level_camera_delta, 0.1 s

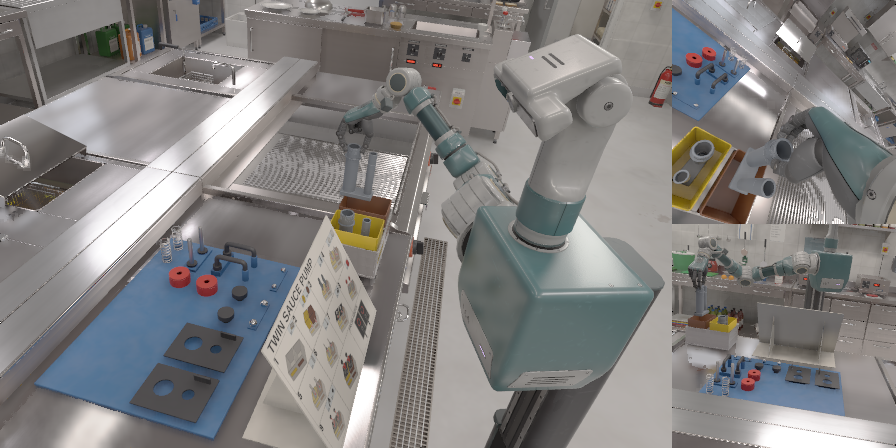R 96 583 1224, 0 100 1, -96 0 29, 30, tips 15 24 124, 23 68 125, 6 69 125, -10 43 56, -22 42 51. Base. Camera 892, 5 57 82, 100 -8 0

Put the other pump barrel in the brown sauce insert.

R527509505500500499485t502523493i499491498m500488495r500500500l501499500 B500500500
